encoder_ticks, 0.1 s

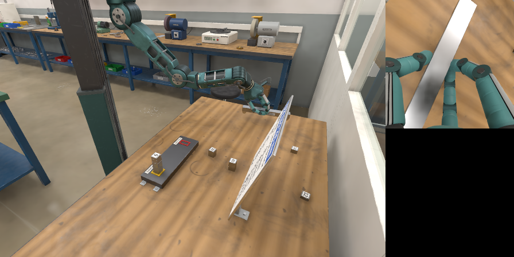R joints 30 38 65 40 -69 77, 669 -271 62, 49 -34 -80, -56 -83 1, 16, tips 0 -37 151, 5 3 152, -5 3 151. Torso joints 698. Base. Camera 128 -1042 540, 19 82 -55, 97 -24 -1
2388,2480,2787,2501,1259,2928,16,0,-37,151,5,3,152,-5,3,151,698,0,0,2048

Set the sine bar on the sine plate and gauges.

2391,2407,2978,2428,1216,3044,33,0,-4,137,-30,-17,114,31,-18,115,699,0,0,2048
